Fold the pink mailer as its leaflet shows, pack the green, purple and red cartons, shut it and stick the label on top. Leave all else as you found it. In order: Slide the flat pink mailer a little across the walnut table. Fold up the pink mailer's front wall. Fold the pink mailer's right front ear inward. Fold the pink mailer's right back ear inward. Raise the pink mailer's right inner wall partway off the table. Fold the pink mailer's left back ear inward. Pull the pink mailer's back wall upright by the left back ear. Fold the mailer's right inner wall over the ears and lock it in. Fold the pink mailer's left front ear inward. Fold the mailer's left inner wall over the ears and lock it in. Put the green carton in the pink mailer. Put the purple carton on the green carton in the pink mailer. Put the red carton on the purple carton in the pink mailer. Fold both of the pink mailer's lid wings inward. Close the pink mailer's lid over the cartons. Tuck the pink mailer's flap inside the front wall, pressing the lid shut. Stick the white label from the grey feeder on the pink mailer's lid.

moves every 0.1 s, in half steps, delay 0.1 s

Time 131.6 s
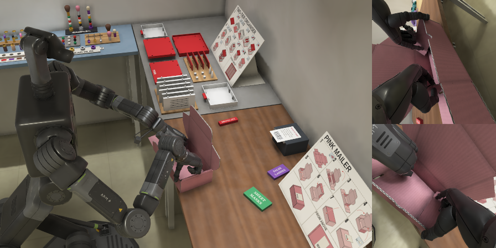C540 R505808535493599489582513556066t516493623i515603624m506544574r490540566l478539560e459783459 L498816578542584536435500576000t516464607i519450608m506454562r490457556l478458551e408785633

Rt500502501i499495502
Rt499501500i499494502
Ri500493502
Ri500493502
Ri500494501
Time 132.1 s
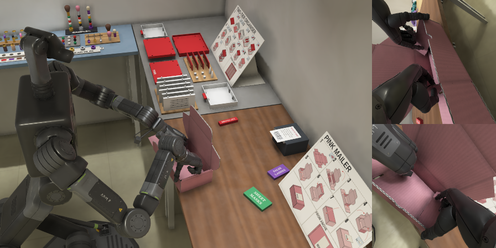C540 R505808535493599489582513556066t515492623i515600625m506544574r490540566l478539560e459783459 L498816578542584536435500576000t516464607i519450608m506454562r490457556l478458551e408785633

Rt500502500
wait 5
Ri499496501
hold
hold
hold
hold
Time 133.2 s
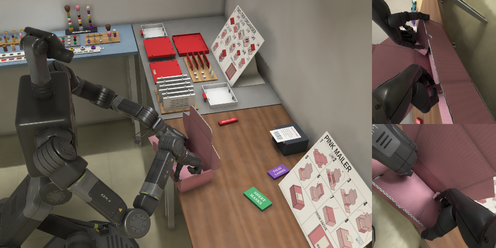C540 R505808535493599489582512556063t516493623i516597626m506544574r490540566l478539560e459783459 L498816578542584536435500576000t516464607i519450608m506454562r490457556l478458551e408785633

hold
hold
Ri499497500
hold
Ri498498500
hold
hold
Ri499497500
hold
hold
Ri499497501
Ri499496501
hold
Ri499496501
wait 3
Ri500498500
hold
Ri500499500
Ri499499500
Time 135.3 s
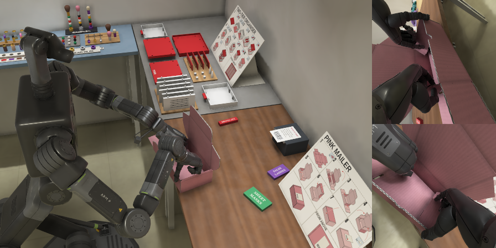C540 R505808535493599489582512556062t516493623i516596626m506544574r490540566l478539560e459783459 L498816578542584536435500576000t516464607i519450608m506454562r490457556l478458551e408785633

hold
R503502497499496504500i499499500
R507504494496492505500
R507504488495486507500i499499500
R506504485497480507500t498506502i499494502
R507504481500472506500t498502500i499498500
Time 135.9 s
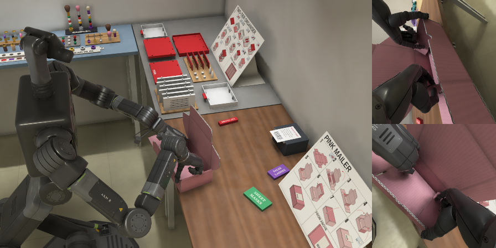C540 R505808533491599486577516562063t516493623i515598626m506544574r490540566l478539560e460782458 L498816578542584536435500576000t516464607i519450608m506454562r490457556l478458551e408785633

R510504480502466505500t498505502i499492502
R511504483504466506500t498501499i499497500
R514504486504468506500t498504501i499493501
R512502492502474505500t499502501i499495501
R510504496499482502500t500501501i499501500
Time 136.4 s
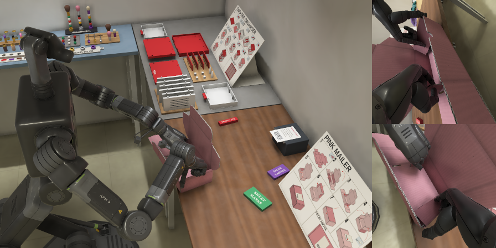C540 R507808530491599486556517581058t515496624i515594627m506543574r490540566l478539560e461779453 L498816578542584536435500576000t516464607i519450608m506454562r490457556l478458551e408785633

R508506497497488501500t501501501i500506499
R507506499497490501500t501508501i500501500m500500499r501500499l501500499
R506506500499490504500t501518501i500489502m500500497r501500497l501500497
R508506501499488502500t501526499i501478502m500500497
R508506501499488502500t501525498i501475501m500500497r500500497l501500497
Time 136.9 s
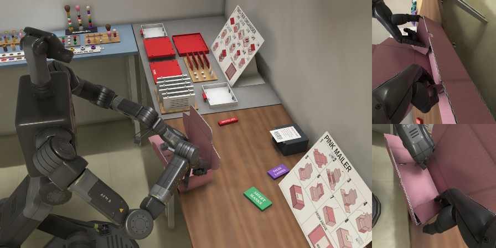C540 R508808530492598484546518587045t515508626i515593627m506543571r490540564l479539558e463777453 L498816578542584536436500576000t516464607i519450608m506454562r490457556l478458551e408785633

R506504500497488501500t501521496i501475499m500500497r500500497l501500497
R504504500497488503500t499484499i498505497m500500502r499501502l500500502
R504504500497484503500t499478500i498508496m500500505r499500503l500500502
R504506500497480501500t500476500i498510496r499501504
R503506503499476502500t500495500i499507498r500501504l500500502
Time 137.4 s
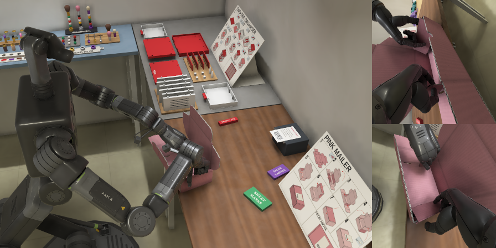C540 R510808531494598482534519592041t515509625i515586625m506543572r490539563l479539558e464776455 L498816578542583536435500576000t516464607i519450608m506454562r490457556l478458551e408785633

R503508503499474502500t500503500i500497500r500501503
R503508503497472503500t500508500i500491501r500501501l500500501
R503506503497472501500t500516499i501481500m500501499r500500498l500500498
R503506503499472502500t501509499i501488500m500501498r500500497
R502504501499472502500r500500497l501500497
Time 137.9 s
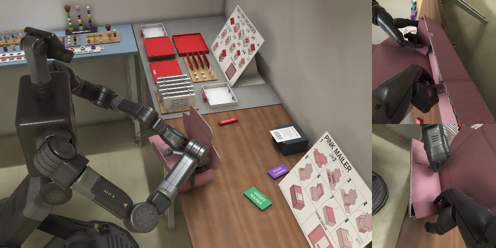C540 R510809532498598480511520597032t515515624i515580625m507543572r490540565l479539558e466774457 L498816578542584536435500576000t516464607i519450608m506454562r490457556l478458551e408785633

R503502499497472501500l500501498
R502502501497472501500t500503500i500492500m500500499r500501498
R501502503499472502500t499504500
R502502501500482500500t500505500i501492500
R503502499500492500500t499498501i500500501m500500504r500500502l500500502
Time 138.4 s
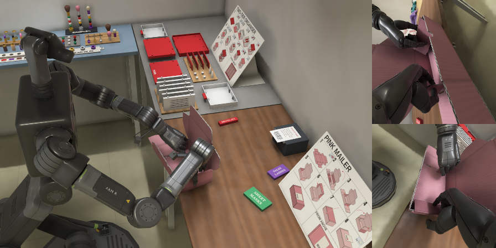C540 R511809532502598480487520597024t515520624i515575625m507544570r490541562l478540556e469772460 L498816578542584536435500576000t516464607i519450608m506454562r490457556l478458551e408785633

Rt500497501i500501500
hold
Rt500501500i500498500r500500503l501499502
R502502501498496499500t500505499i500494499r500500502
R501504503496492499500t501508499i501490499m500500498r500500499l501500500
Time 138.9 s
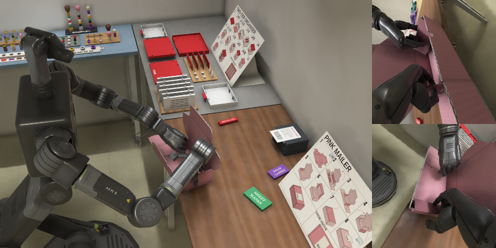C540 R511809532503598480485520597026t515519625i515576626m507544574r490541565l478539558e469771460 L498816578542584536435500576000t516464607i519450608m506454562r490457556l478458551e408785633

R501504503496488500500t500507499i501491499m500500497l500500498 L498514499
R503504503496488500500t500505499r500500497 L498512499
R504504501496488500500 L498506499
R503504499494488498500t500503500i501493499m500500499l500500499 L498502499
R501504498491488496500 L498500499
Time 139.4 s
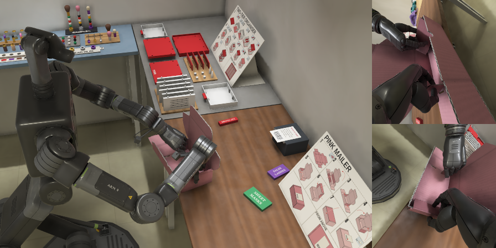C540 R511810533505597477475524594015t515527623i515570625m507544571r490541563l478539557e471770463 L498816579541584536435499576000t516463607i519450608m506455562r490457556l478458551e408785633

R501504496489488496500 L498496499
R501504496486490497500
R502506494486490497500t500502499
R500506496488492497500
R500506496491494496500
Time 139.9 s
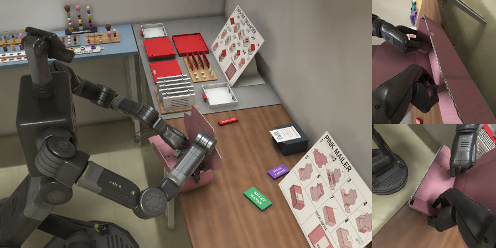C540 R512811533511594469467533588013t516528623i516568625m507544570r490541563l478539556e473768467 L498815578541584535436499577000t516463607i519450608m506455562r490457556l478458551e408785633

R500504494494496498500
R500504494496498499500t500502500i500497500
hold
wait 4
R500502496500500500500
R500502494507500503500
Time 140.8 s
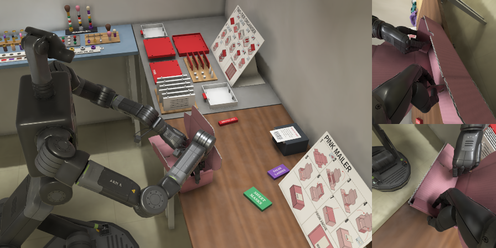C540 R512811533513593466465537586013t516528623i515568625m507544570r490541563l478539556e473767468 L498815578541584535436499577000t516463607i519450608m506455562r490457556l478458551e408785633

R501500492519498507500
R500498489528496511500
R500494489532496513500
R501496492522498509500t500503500i501493499
R501496496509500504500
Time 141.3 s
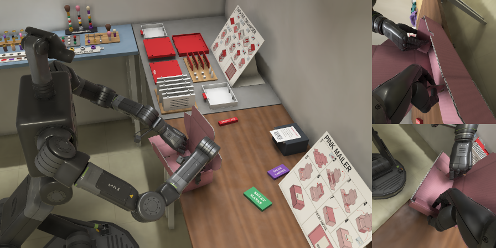C540 R512811532507598483461519590012t516529623i515569625m507544570r490541563l478539556e471770463 L498815578541584535436499577000t516463607i519450608m506455562r490457556l478458551e408785633

Rt500503500
Rt500503499i501492498
Rt500504499
Rt500506499i501491498
Rt500507498i501490498
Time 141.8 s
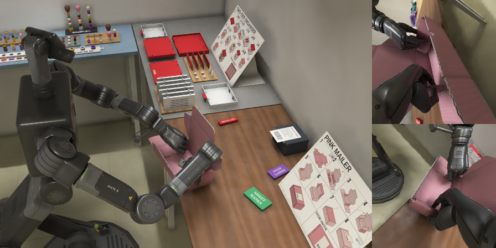C540 R512811532505599487461514591010t516531623i516567625m507544570r490541563l478539556e471770463 L498815578541584535436499577000t516463607i519450608m506455562r490457556l478458551e408785633

R499498497498500499500t500508498i501489498m500500499r500500499l501501499
R497500497t500509498i501488497
R497500497496500499500t501510497i502486496m500500498r500501498l500501498
R498500495494500498500t501511497i502485496m500500497r500501498
Rt502512496i503484495r500501498l500500498
